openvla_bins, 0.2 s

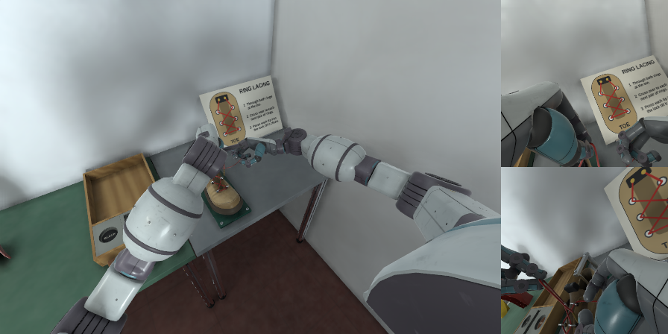R -51 -21 823, -71 67 -23, -66 -51 55, 5, tips 24 40 133, 27 77 135, 9 54 93. L -114 -65 744, 13 29 95, 45 84 -31, 0, tips 21 -48 154, 25 -65 155, 9 -55 84. Base. Head -23 45. Camera 1536, 0 -70 -71

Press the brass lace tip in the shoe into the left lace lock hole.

128 128 128 128 128 128 11 128 128 128 128 128 128 128 128 128 128 128 128 128 128 128 0 128 128 128 128 128 128 128 128 128 128 128 128 128 128
